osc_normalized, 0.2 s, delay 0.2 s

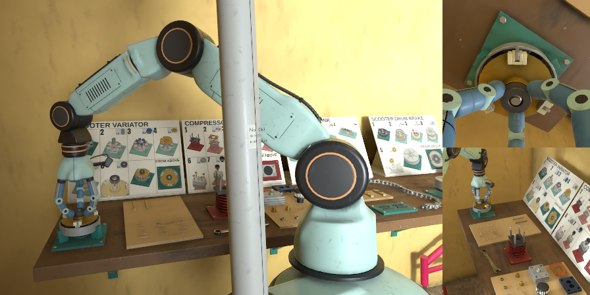R 421 424 80, 0 0 -100, -99 13 0, 26, tips 0 -22 146, 18 11 146, -18 11 146. Base. Camera -444 421 411, 88 -42 -20, -43 -90 1

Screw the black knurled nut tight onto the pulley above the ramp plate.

[0.006, -0.003, -0.002, -0.003, 0.001, -0.660, 0.84, 0.000, 0.000, 0.000, -0.007, 0.000, -0.001, 0.000, 0.000, 0.000, 0.000, 0.000, 0.000]
